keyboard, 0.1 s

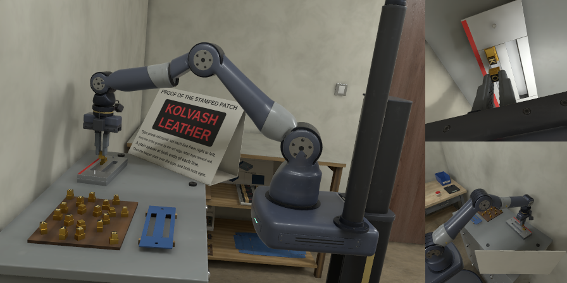R -326 362 1201, 0 100 0, 100 0 -7, 11. Base. Camera 1379, 3 23 97, 99 -11 0

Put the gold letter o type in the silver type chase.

> f4 x4
